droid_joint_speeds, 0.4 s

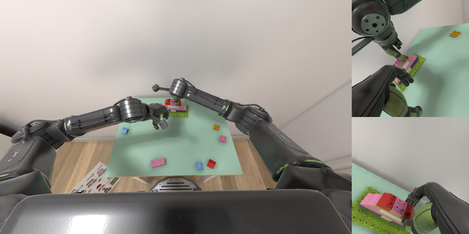R joints 60 14 -70 88 23 -87 74, 561 -18 839, 3 1 -100, 99 -16 3, 31, tips 14 22 124, 24 68 125, 7 69 124, -10 43 56, -22 42 51. L joints 56 41 -71 128 39 -77 51, 403 65 864, 0 0 -100, -87 50 0, 55, tips 15 -12 124, 24 -81 125, 7 -81 125, -10 -41 67, -21 -39 60. Torso joints 388. Base. Head -1 55. Camera 95 0 1346, 57 -1 -82, -2 -100 0

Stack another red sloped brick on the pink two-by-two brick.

[0.08, 0.10, 0.07, 0.17, 0.15, -0.07, -0.13, 0.52, 0.004, -0.012, -0.001, 0.000, 0.017, -0.002, 0.001, 0.014, 0.001, 0.001, -0.004, 0.016, -0.001, -0.006, 0.013, 0.14, -0.44, -0.33, -0.11, 0.43, 0.42, -0.96, 0.43, 0.000, 0.000, 0.000, 0.000, 0.000, 0.000, 0.000, 0.000, 0.000, 0.000, 0.000, 0.000, 0.000, 0.000, 0.000, 0.000, 0.000, 0.000, 0.000, 0.00, 0.00]
